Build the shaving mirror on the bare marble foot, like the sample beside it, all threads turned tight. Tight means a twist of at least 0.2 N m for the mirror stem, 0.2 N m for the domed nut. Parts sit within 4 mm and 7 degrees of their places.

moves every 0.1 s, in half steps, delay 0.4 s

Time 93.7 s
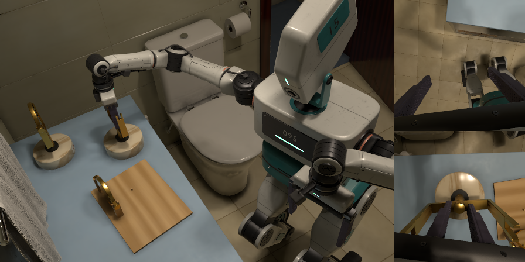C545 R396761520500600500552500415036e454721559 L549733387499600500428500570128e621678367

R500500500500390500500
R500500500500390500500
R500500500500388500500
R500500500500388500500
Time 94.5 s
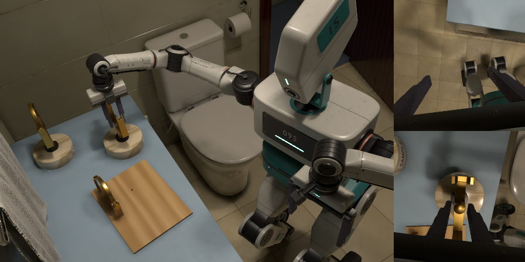C545 R396761520500600500578500563036e454721559 L549733387499600500428500570128e621678367

R499500498500466500500e500494500
R500500500500488500500
hold
hold
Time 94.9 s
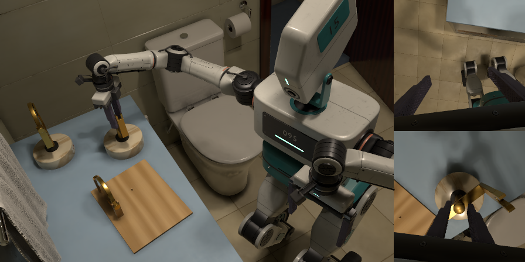C545 R396761520500600500517500599036e454721558 L549733387499600500428500570128e621678367

hold
hold
hold
R500500500500548500500
R500500500500596500500
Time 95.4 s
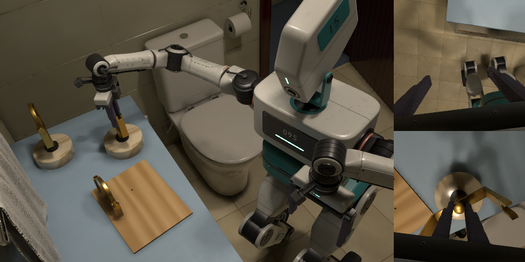C545 R396761520500600500511500599025e454721559 L549733387499600500428500570128e621677367

R500500500500612500500
R499500498500612500500
R499500498500612500500
R499500498500612500500
R499500498500612500500
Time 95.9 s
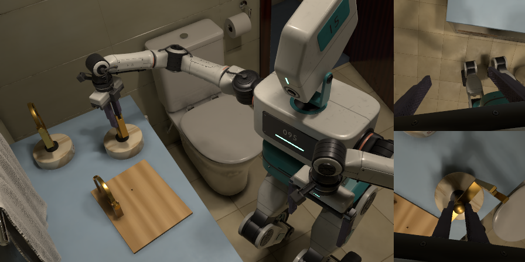C545 R396761520500600500555500584025e454721559 L549733387499600500428500570128e621677367

R499500498500612500500
R499500498500614500500
R499500498500614500500
R499500498500612500500
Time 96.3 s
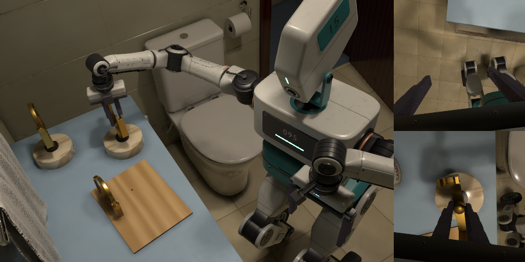C545 R396761520500600500599500514025e454721559 L549733387499600500428500570128e621677367

R499500498500612500500
R497500499501612502500
R497500499501612502500
R497500499501614502500
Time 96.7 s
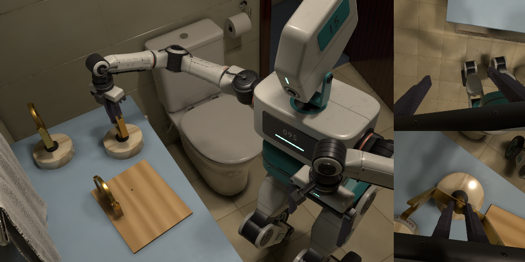C545 R396761520501600500567500426025e454721559 L549733387499600500428500570128e621677367

R497500499501614502500
R497500499500612500500
R497500499500610500500
R498500501500594500500
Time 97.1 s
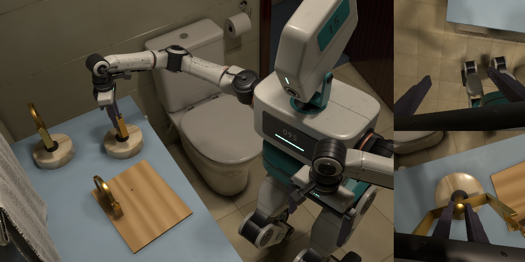C545 R396761520501600500499500400025e454721559 L549733387499600500428500570128e621677367

R498500501500578500500
R498500501502570499500
R498500501502570499500
R500500500501570502500
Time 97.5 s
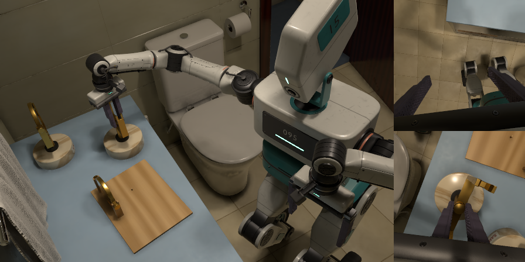C545 R396761520500600499425500434025e454721559 L549733387499600500428500570128e621677367

R499500498501570502500
R500500500500570500500
R500500500500570500500
R498500501500570500500
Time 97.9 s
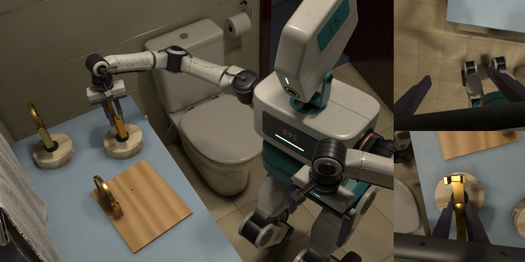C545 R396761520500600500401500487026e454722559 L549733387499600500428500570128e621677367

R500500500500566500500
R500500500500542500500
R500500500500516500500
hold
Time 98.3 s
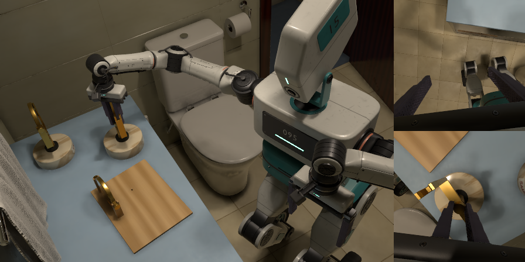C545 R396761520500600500407500537025e454722558 L549733387499600500428500570128e621677367

hold
R500500500500502500511
hold
hold
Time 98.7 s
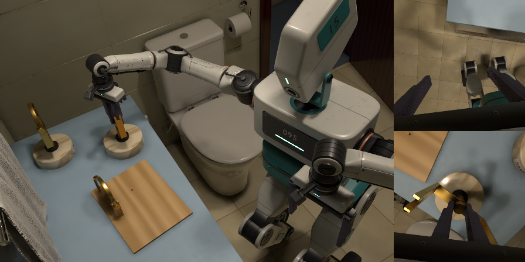C545 R396761520500600500416500554025e454722558 L549733387499600500428500570128e621677367

hold
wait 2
R500494500
R500482500
R499476498500498500500e493496494
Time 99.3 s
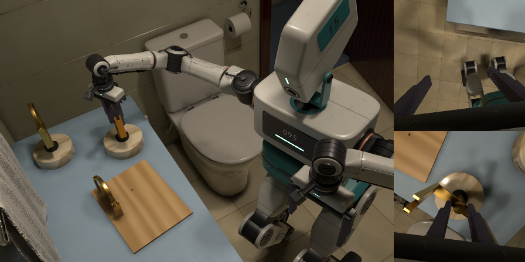C545 R396761520500600500416500554036e454722558 L549733387499600500428500570128e621677367

R498474496e495484494 Le501496502
R496476495500498500500e495478494 Le502498504
R492476493500496500500e494476492 Le501502502
R493478490500494500500e494476487
R492478488500494500500e493476485
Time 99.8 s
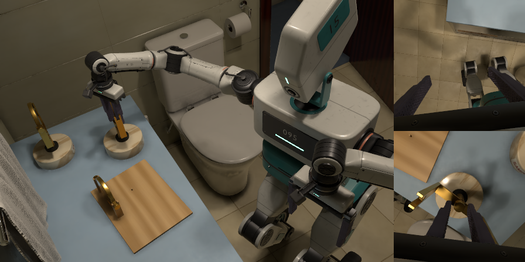C545 R396758520500600500416500554036e453721557 L549733387499600500428500570128e621677367

R490478489500494500500e493480485
R491478491500494500500e493480485
R488478484500492500497e491478480
R467478458500478500497e481468454
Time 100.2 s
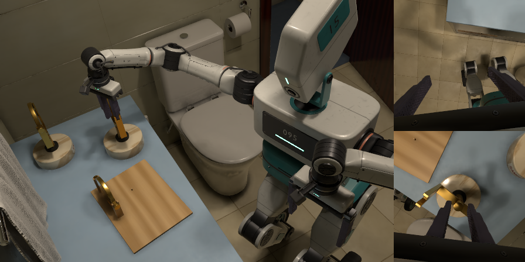C545 R394752518500600500414500551036e451715554 L549733387499600500428500570128e621677367

R446482430500464500500
R438488419501458502500
R443496414501456502500
R453498409499452503500
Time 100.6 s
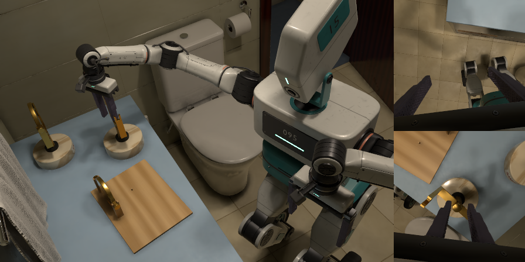C545 R391747514500600500411500545036e448709548 L549733387499600500428500570128e621677367

R470498402499448503500
R490496399499448503500
R512496397501450502500
R531496404501452502500
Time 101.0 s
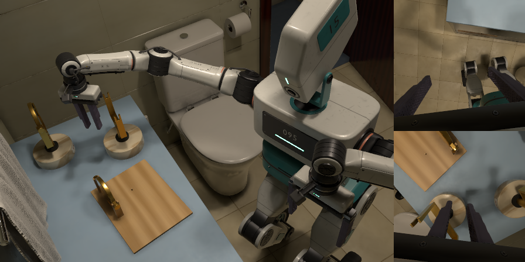C545 R379745496501600500401501514033e442702523 L549733387499600500428500570128e621677367

R546498408499454503500
R554500413498456501500
R553508420499460498500
R544530433499468498500
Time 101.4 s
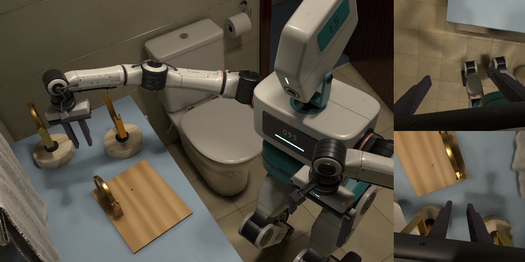C545 R378744477501600500402501479033e442700508 L549733387499600500428500570128e621677367

R532552454500476500500
R515554480500488500500
R504540494
R501520497497500499500
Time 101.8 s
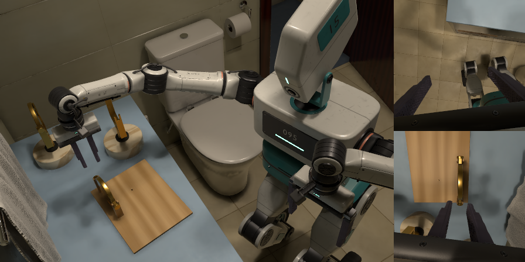C545 R390745456500600500416500445033e441702505 L549733387499600500428500570128e621677367

R500506500
hold
hold
R500514500
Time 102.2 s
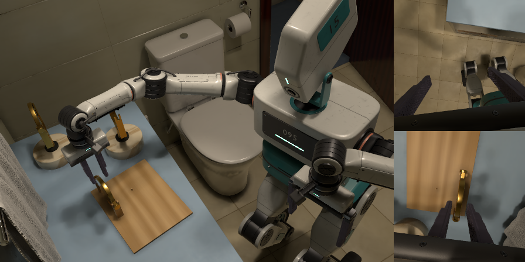C545 R393755451500600501421500439033e440706507 L549733387499600500428500570128e621677367

R500528500
R500542500
R502548499
R500544500
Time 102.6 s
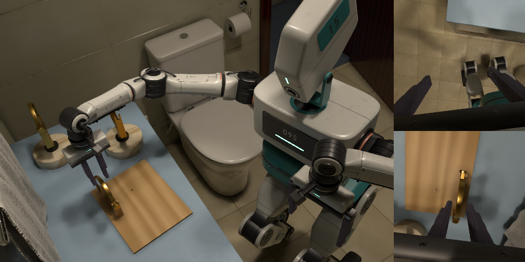C545 R393756451500600500421500439033e440707508 L549733387499600500428500570128e621677367

R500532500
R500516500
hold
hold
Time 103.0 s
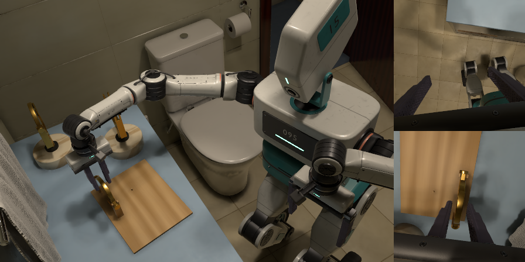C545 R393765451500600500421500439033e439711509 L549733387499600500428500570128e621677367

R500500500500500500467
hold
hold
hold
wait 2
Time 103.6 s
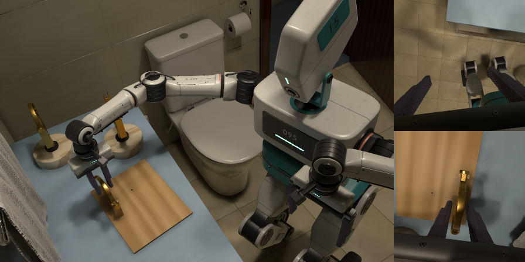C545 R393768451500600500421500439033e439712510 L549733387499600500428500570128e621677367

R500496500
R500480500
R500458500
R499432503500502500500
R498412510
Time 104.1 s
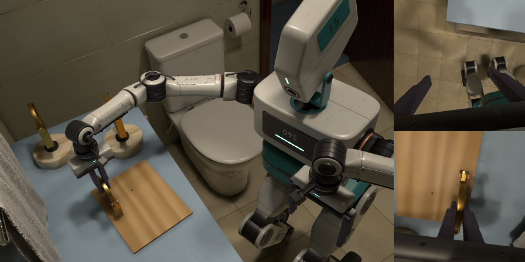C545 R393768451500600500421500439014e439712510 L549733387499600500428500570128e621677367

R492406526500502500500
R487412543500502500500
R480426562500504500500
R476440577500506500500
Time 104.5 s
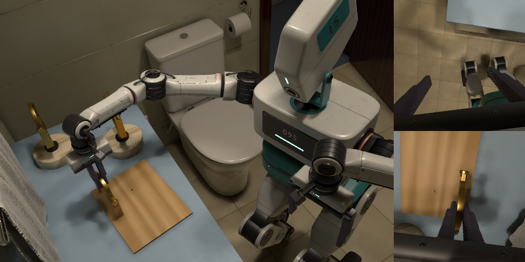C545 R393760452500600500421500439014e440708508 L549733387500600500428500570128e621677367

R474450587500508500500
R478454590501508502500
R485456591501508502500e510472541
R494456591502508499500e518462543
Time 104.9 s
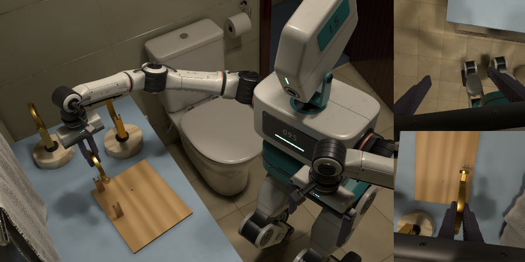C545 R390741461500600500419500441014e441700509 L549733387499600500428500570128e621677367

R503454591502508499500e523460549
R513454591500508500500e528460560
R522456589500506500500e534462564
R530458588500506500500e537464565
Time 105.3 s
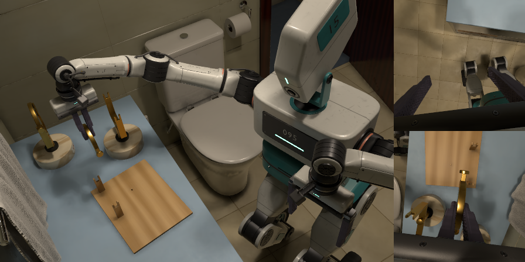C545 R385730483500600500416500446014e444693519 L549733387500600500428500570128e621677367

R534466588500508500500e540470567
R534482583502508499500e538484568
R526516565502506499500
R517548541
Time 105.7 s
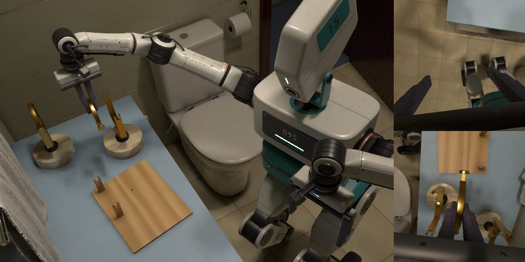C545 R388721500500600500413500451014e449687530 L549733387500600500428500570128e621677367

R507554519e497552541
R503540505e492542521
R500520500500502500500
hold
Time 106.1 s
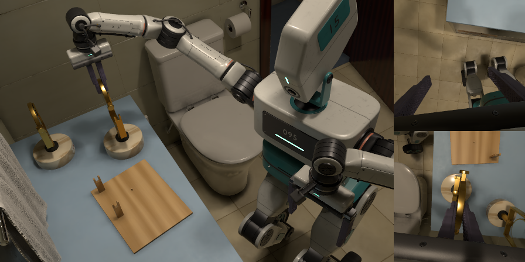C545 R395719518500600500411500455014e456684545 L550733387499600500428500570128e621677367

hold
hold
hold
R502498499
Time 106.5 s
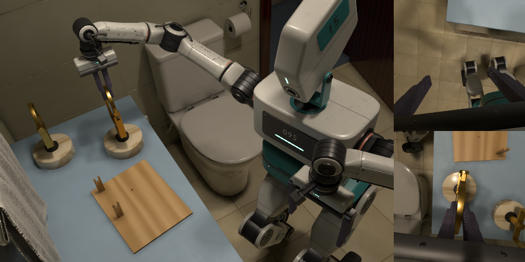C545 R395728520500600500410500456014e455693552 L549733387499600500428500570128e621677367

R502500499
R502504499
R500508500
R500508500
R500508500
R500508500
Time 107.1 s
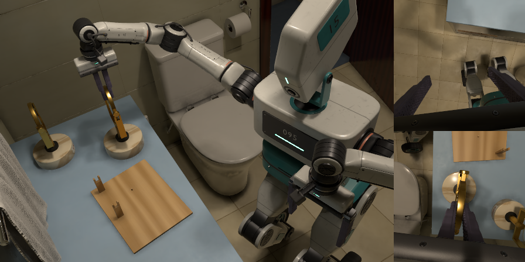C545 R396728520500600500410500456014e455693552 L549733387499600500428500570128e621677367

R500508500e496514502
R500510500
R500510500
R500508500
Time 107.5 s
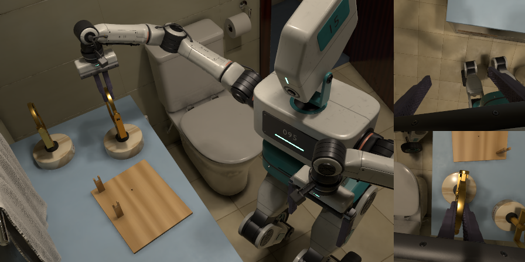C545 R396731520500600500410500456014e455695553 L549733387499600500428500570128e621677367

R500508500
R500508500
R500508500e496514502
R500506500
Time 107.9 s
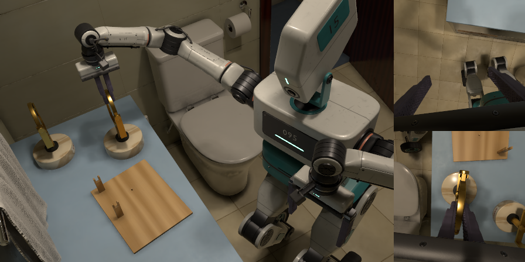C545 R396733520500600500410500456014e455698553 L549733387499600500428500570128e621677367

hold
hold
R500502500500500500519
hold
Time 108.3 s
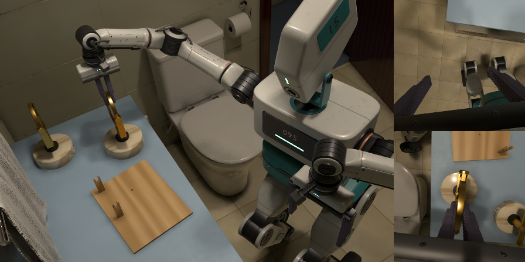C545 R396735520500600500410500456014e454700554 L549733387499600500428500570128e621677367

hold
hold
R500492500
R500474500e503474492
R502452499e508450485
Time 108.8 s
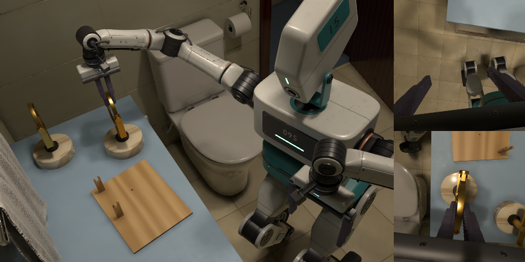C545 R396735520500600500410500456026e454700554 L549733387499600500428500570128e621677367

R502432499e512436474
R500432500500500500518e513438470
R497448499e509454472
R497470499e505474482
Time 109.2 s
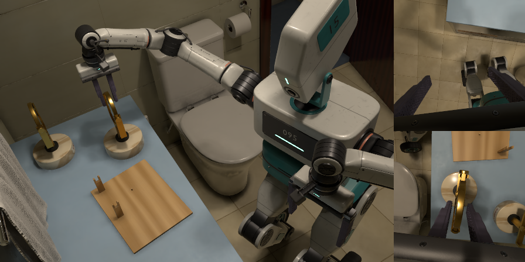C545 R395733520500600500410500456033e455698553 L549733387499600500428500570128e621677367

Re503490492
hold
hold
R499500498
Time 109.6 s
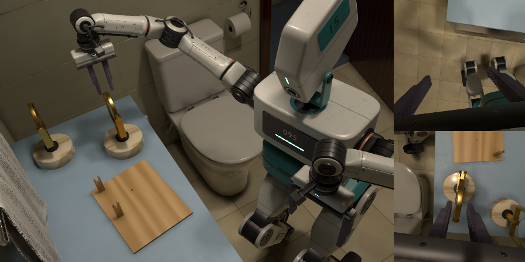C545 R395719520500600500410500456033e457684547 L549733387499600500428500570128e621677367

hold
hold
hold
hold
R511498486
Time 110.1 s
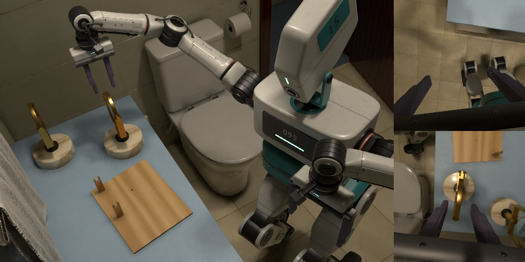C545 R395718520500600500410500456051e457684546 L549733387499600500428500570128e621677367

R523498469
R536496450
R547496434
R552496423
R553496420e495496489
R552498421e490500483
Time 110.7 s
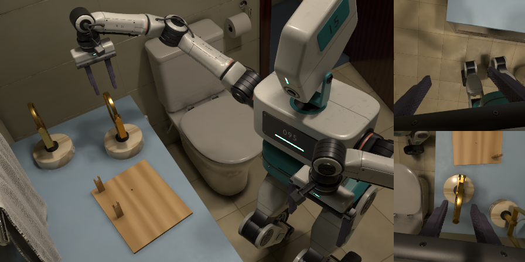C545 R399718515500600500410500456051e458684547 L549733387499600500428500570128e621677367

R547498430e489500481
R536498446e492496484
R524498462e494498487
R511500482e496500491
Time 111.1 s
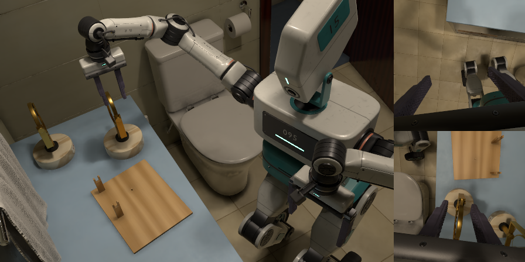C545 R410717498500600500410500456051e457683545 L549733387499600500428500570128e621677367

Re498502496
R500500500
hold
hold
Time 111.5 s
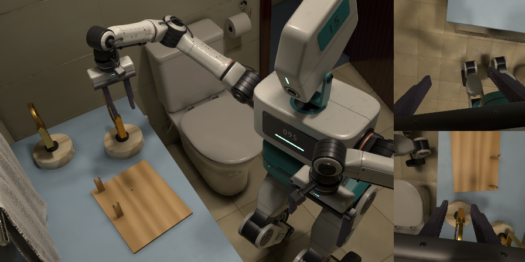C545 R417717488500600500410500456051e456682542 L549733387499600500428500570128e621677367

hold
hold
hold
hold
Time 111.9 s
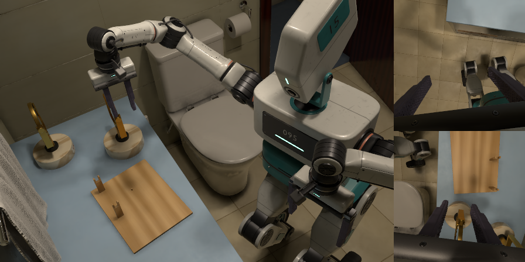C545 R417717487500600500410500456051e456683542 L549733387499600500428500570128e621677367

hold
hold
hold
hold
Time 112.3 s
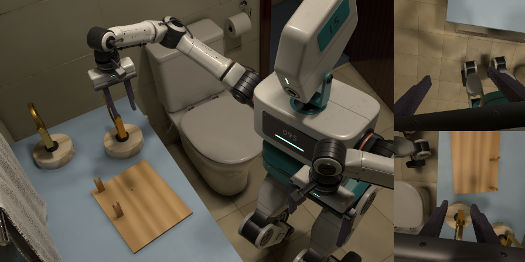C545 R417717487500600500410500456051e456683542 L549733387499600500428500570128e621677367

hold
hold
hold
hold
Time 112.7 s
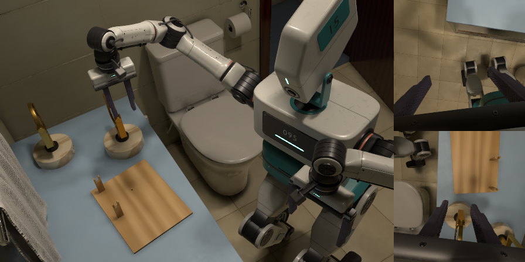C545 R417717487500600500410500456051e456683542 L549733387499600500428500570128e621677367

done
